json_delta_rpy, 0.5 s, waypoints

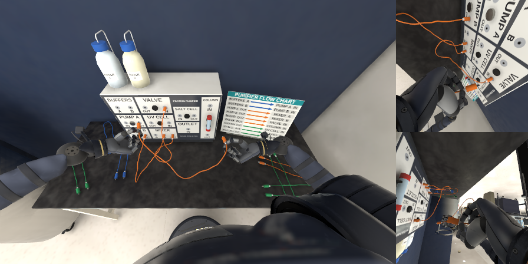R 386 -212 294, 52 79 31, -23 49 -84, 0, tips 17 36 107, 19 51 108, 7 45 64, -10 43 57, -22 41 52. L 520 108 332, 32 -93 20, -16 16 97, 0, tips 18 -37 107, 19 -52 108, 6 -45 64, -10 -43 57, -22 -41 52. Base. Head -16 52. Camera 121 -22 762, 60 -17 -78, -28 -96 0

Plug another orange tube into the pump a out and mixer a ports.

{"right": {"position": {"x": 82.1, "y": 106.1, "z": -45.5}, "rotation": {"roll": -9.8, "pitch": 0.1, "yaw": -6.0}, "thumb": {"thumb_x": 2.0, "thumb_y": 8.5, "thumb_z": -4.0}, "index": {"index_x": 1.6, "index_y": -7.5, "index_z": -4.6}, "middle": {"middle_x": 0.0, "middle_y": 0.3, "middle_z": -1.3}, "ring": {"ring_x": -0.5, "ring_y": 0.5, "ring_z": -0.6}, "little": {"little_x": 0.4, "little_y": -0.1, "little_z": 0.1}}, "left": {"position": {"x": 1.0, "y": 0.6, "z": -0.7}, "rotation": {"roll": 0.0, "pitch": 0.1, "yaw": 0.0}, "thumb": {"thumb_x": 0.1, "thumb_y": -4.2, "thumb_z": -2.0}, "index": {"index_x": 1.0, "index_y": 4.6, "index_z": -3.1}, "middle": {"middle_x": 0.0, "middle_y": -0.1, "middle_z": 0.3}, "ring": {"ring_x": -0.2, "ring_y": -0.4, "ring_z": -0.8}, "little": {"little_x": 0.5, "little_y": 0.0, "little_z": -0.7}}}
